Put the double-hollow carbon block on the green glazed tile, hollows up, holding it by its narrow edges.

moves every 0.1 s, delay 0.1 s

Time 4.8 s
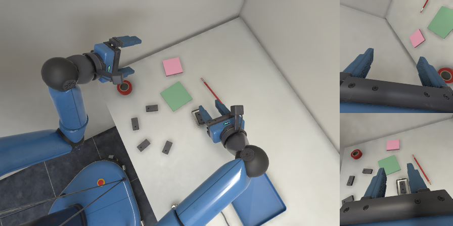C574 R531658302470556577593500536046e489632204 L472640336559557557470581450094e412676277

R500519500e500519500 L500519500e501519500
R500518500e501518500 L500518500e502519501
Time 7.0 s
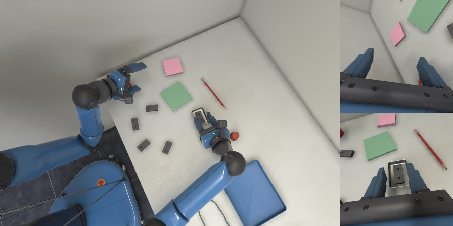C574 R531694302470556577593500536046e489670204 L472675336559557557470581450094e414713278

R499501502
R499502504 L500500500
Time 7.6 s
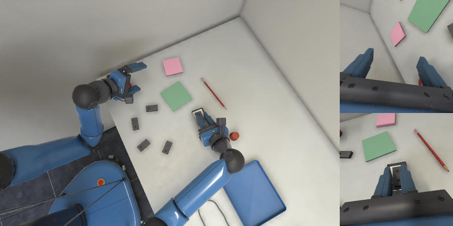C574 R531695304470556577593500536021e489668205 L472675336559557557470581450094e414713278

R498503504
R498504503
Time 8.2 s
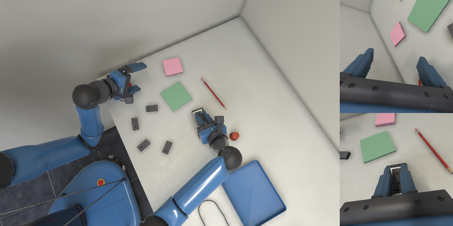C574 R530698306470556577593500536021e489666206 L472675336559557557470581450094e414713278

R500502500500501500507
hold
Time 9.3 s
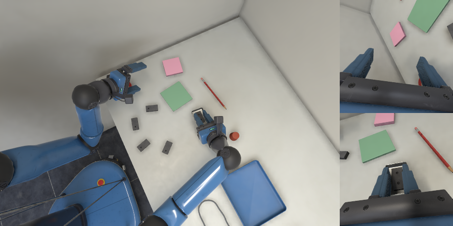C574 R530699306471556578594500535027e489667206 L472675336559557557470581450094e414713278

R500506500
R500505500
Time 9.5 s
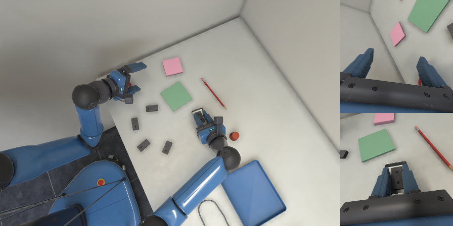C574 R530700306471556578594500535027e489667206 L472675336559557557470581450094e414713278

R500504500500500500491
R500503500
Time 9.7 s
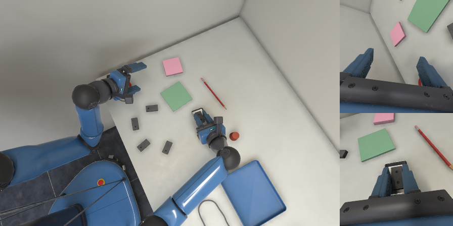C574 R530700306471556578593500535027e489667206 L472675336559557557470581450094e414713278

hold
hold
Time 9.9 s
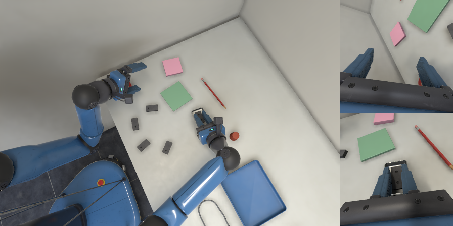C574 R530700306471555578593500535024e489667206 L472675336559557557470581450094e414713278

hold
R500502500499500500494
hold
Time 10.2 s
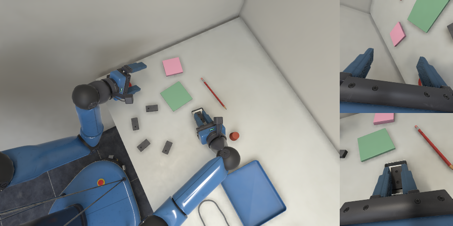C574 R530700306471555578593500535024e489667206 L472675336559557557470581450094e414713278

hold
R500498500
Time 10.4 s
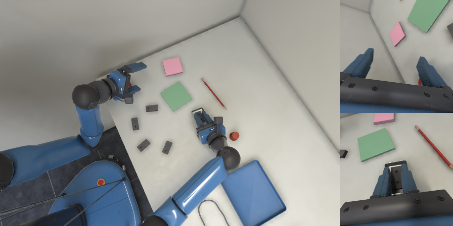C574 R530700306471556578593500536024e489666206 L472675336559557557470581450094e414713278

R499493500
R498485502
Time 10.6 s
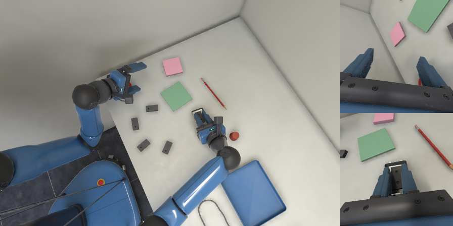C574 R530700306471556577594500535024e489667206 L472675336559557557470581450094e414713278

R495481504
R488481511500501500500
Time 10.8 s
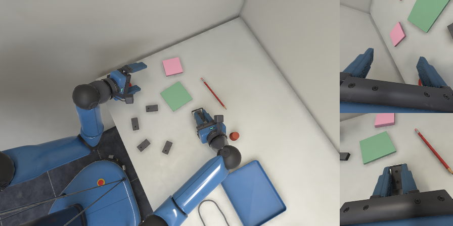C574 R529696307471556577594500535024e488667207 L473675336559557557470581450094e414713278

R481485518500504500500
R474490526500506500500
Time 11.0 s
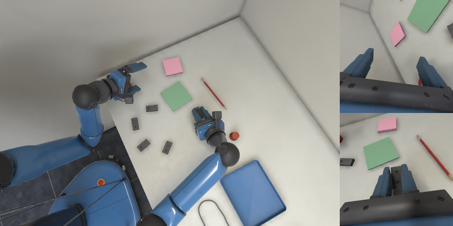C574 R526692310472556578594500534024e487667208 L473675336559557557470581450094e414713278

R469496530500506500500
R468502532501506500500
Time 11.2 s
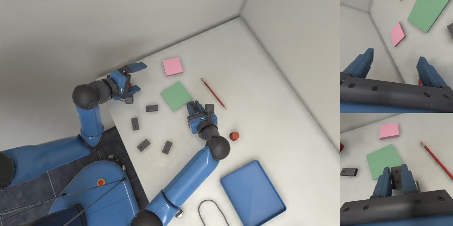C574 R520690316476556579596500530024e483670210 L473675336559557557470581450094e414713278

R469508531501506500500
R474514525500506500500
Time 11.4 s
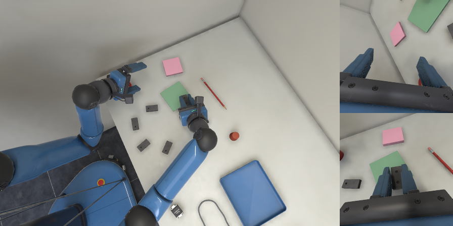C574 R513692323479556580597500525024e478672213 L472675336559557557470581450094e414713278

R481518518500505500500
R491515509
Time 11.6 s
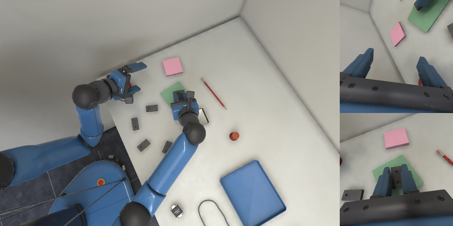C574 R508695328483556581598500521024e474673215 L472675336559557557470581450094e414713278

R498509503
R500505500
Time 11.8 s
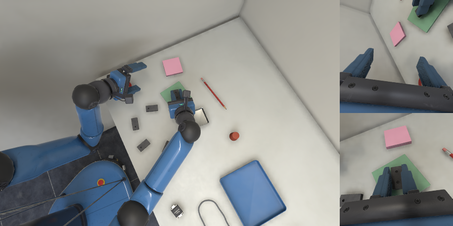C574 R506698330484556581598500520024e472675216 L472675336559557557470581450094e414713278

R500502499
R500502499
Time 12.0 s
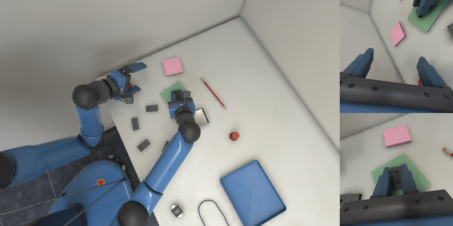C574 R506699330484556582598500520024e472675216 L473675336559557557470581450094e414713278

hold
hold
R500502500499500500514
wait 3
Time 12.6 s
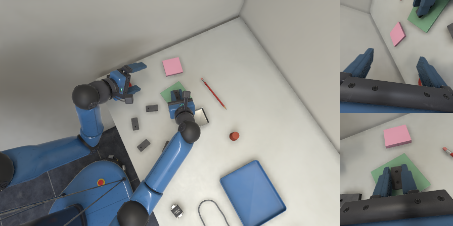C574 R506699330484556581598500520024e472675216 L472675336559557557470581450094e414713278

hold
hold
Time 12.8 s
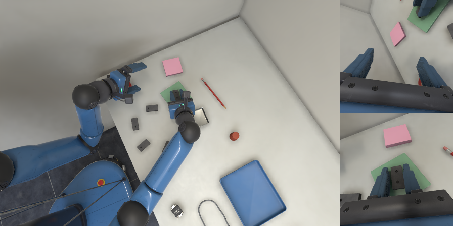C574 R506699330484556581598500520038e472675216 L472675336559557557470581450094e414713278

R500496498500501500532
R500491496
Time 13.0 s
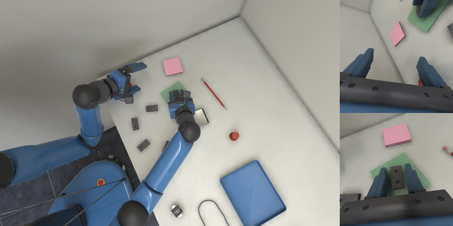C574 R506699330484556581598500520038e472675216 L473675336559557557470581450094e414713278

R501483492500500500500
R502475487
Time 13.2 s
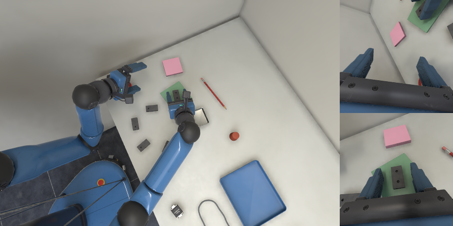C574 R506698329484556581598500519066e471676215 L472675336559557557470581450094e414713278

R504469482
R504467478
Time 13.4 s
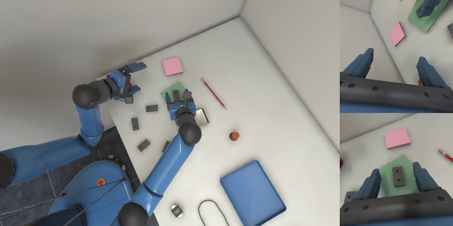C574 R507692326484556581598500519070e472677214 L472675336559557557470581450094e414713278

R503472478
R503481482
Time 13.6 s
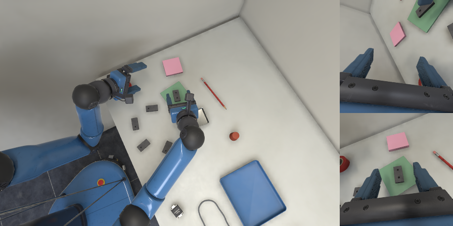C574 R508685321484556581598500519070e473678212 L473675336559557557470581450094e414713278

R503488489
R501495496
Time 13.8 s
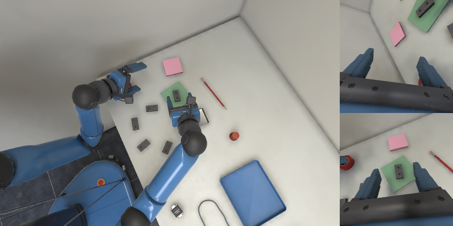C574 R509681317484556581598500519070e474680211 L472675336559557557470581450094e414713278

hold
hold
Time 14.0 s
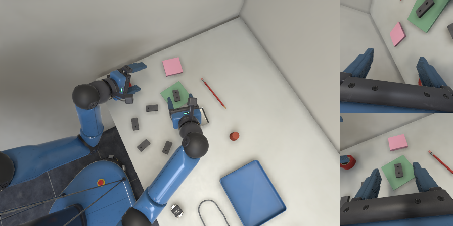C574 R509679316484556581598500519070e474680211 L472675336559557557470581450094e414713278

hold
hold
